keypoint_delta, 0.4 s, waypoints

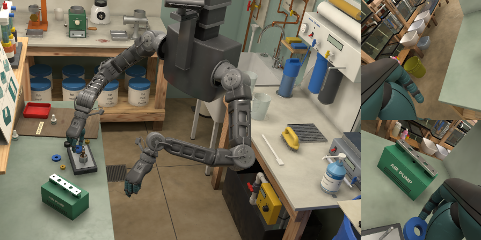R -332 1208 1550, 0 100 1, -34 1 -94, 23, tips 15 20 124, 15 73 125, 6 44 64, -10 42 57. L -51 1154 1233, 0 100 -1, 54 1 84, 16, tips 15 -25 124, 15 -69 126, 7 -43 74, -10 -40 66. Base. Camera 1342, 6 54 84, 99 -12 0

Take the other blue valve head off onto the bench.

R450570440495500486505500514t501513498i501489498m500501500r500501499 L501500500501499504496499497t500500500i500500500m500500499r500500500 B500500500
